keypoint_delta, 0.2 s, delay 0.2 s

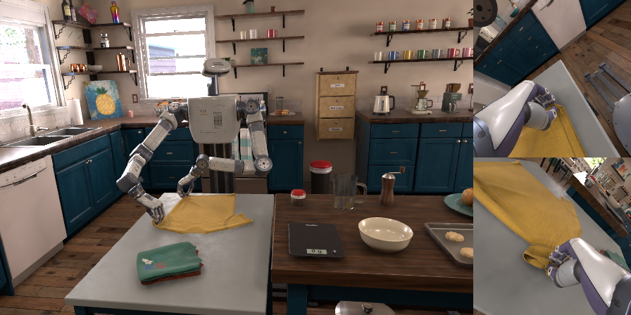R -404 665 1367, 0 100 0, 100 0 -7, 0, tips 16 49 118, 21 62 125, 4 59 124, -13 59 122, -28 61 109. L -302 667 1661, 0 100 0, 100 0 -7, 0, tips 17 -48 118, 21 -62 125, 4 -61 124, -12 -60 122, -28 -61 109. Base. Camera 1481, -1 27 96, 100 4 0

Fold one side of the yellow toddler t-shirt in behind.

R503501500t503522487i499476490m501490497r500497500l500496500 L504501500499500499499500499t503476486i499524491m500509497r500503500l500502500
